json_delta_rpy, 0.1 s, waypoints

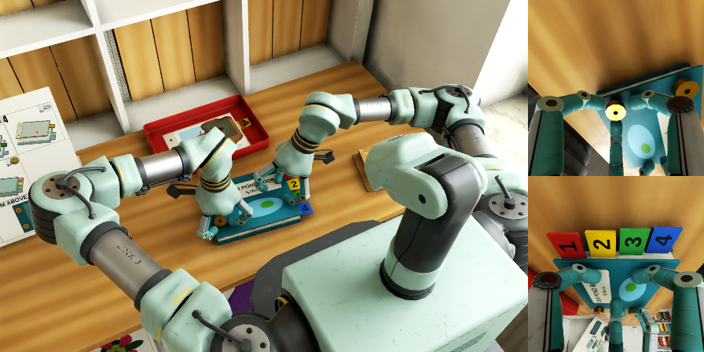R 461 -46 40, 6 40 -91, -80 56 20, 45, tips 0 -31 133, 27 16 133, -26 15 133. L 434 102 37, 0 0 -100, 100 4 0, 34, tips 0 25 133, 22 -13 132, -22 -12 133. Base. Camera -170 299 977, 56 -28 -78, -45 -89 0

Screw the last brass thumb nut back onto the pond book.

{"right": {"position": {"x": -1.5, "y": 0.1, "z": -4.2}, "rotation": {"roll": 0.1, "pitch": 0.2, "yaw": -0.1}, "grip": 0.35, "thumb": {"thumb_x": 0.0, "thumb_y": -0.8, "thumb_z": 1.4}, "index": {"index_x": 5.9, "index_y": 0.9, "index_z": 2.0}, "middle": {"middle_x": 0.0, "middle_y": 0.1, "middle_z": 0.1}}, "left": {"position": {"x": 0.0, "y": -0.1, "z": -0.4}, "rotation": {"roll": -0.2, "pitch": -0.2, "yaw": 57.8}, "thumb": {"thumb_x": 0.0, "thumb_y": -0.4, "thumb_z": -0.5}, "index": {"index_x": 0.1, "index_y": 0.0, "index_z": -0.1}, "middle": {"middle_x": 0.6, "middle_y": -0.5, "middle_z": 0.0}}}
